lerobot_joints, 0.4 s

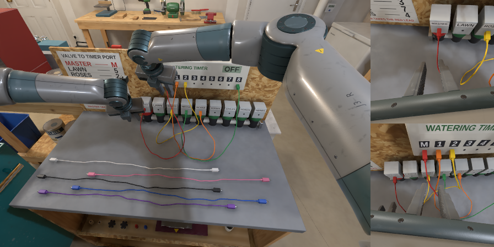R joints 103 -5 -102 76 -105 82 -85, 716 124 278, 49 -11 -86, -22 -98 0, 30. L joints 97 46 -112 113 56 -69 89, 680 278 157, 49 11 -86, 22 -98 1, 30. Torso joints 801. Base. Head 4 44. Camera 138 8 670, 71 5 -70, 7 -100 0
{"right_j1.pos": 103.2, "right_j2.pos": -4.8, "right_j3.pos": -101.7, "right_j4.pos": 76.1, "right_j5.pos": -104.8, "right_j6.pos": 82.5, "right_j7.pos": -84.7, "right_grip.pos": 23, "left_j1.pos": 97.3, "left_j2.pos": 46.3, "left_j3.pos": -112.0, "left_j4.pos": 112.8, "left_j5.pos": 56.2, "left_j6.pos": -69.1, "left_j7.pos": 89.3, "left_grip.pos": 24, "t1.pos": 801.1, "forward.pos": 0.0, "left.pos": 0.0, "turn_left.pos": 0.0, "pan.pos": 4.0, "tilt.pos": 44.1}

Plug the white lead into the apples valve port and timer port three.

{"right_j1.pos": 101.2, "right_j2.pos": -2.8, "right_j3.pos": -104.4, "right_j4.pos": 86.1, "right_j5.pos": -104.0, "right_j6.pos": 90.8, "right_j7.pos": -59.4, "right_grip.pos": 23, "left_j1.pos": 97.0, "left_j2.pos": 53.7, "left_j3.pos": -112.5, "left_j4.pos": 119.9, "left_j5.pos": 54.8, "left_j6.pos": -79.8, "left_j7.pos": 105.7, "left_grip.pos": 24, "t1.pos": 802.9, "forward.pos": 0.2, "left.pos": 0.0, "turn_left.pos": 0.0, "pan.pos": 3.9, "tilt.pos": 44.1}
